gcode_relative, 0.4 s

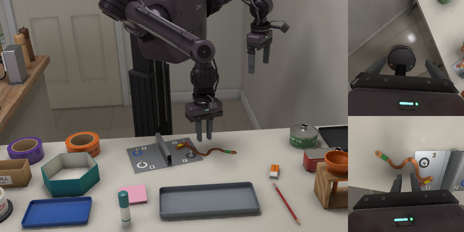R 414 -378 46, -1 0 -100, -57 -82 0, 23. L 442 -41 188, 0 0 -100, 0 -100 0, 110. Camera 1049 -1385 723, -53 72 -45, 81 58 -5

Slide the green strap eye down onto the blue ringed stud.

T1 G91 G1 X33.1 Y9.5 Z-3.7 A-0.1 B0.0 C31.5 S23.1
T2 G91 G1 X0.0 Y-0.1 Z0.0
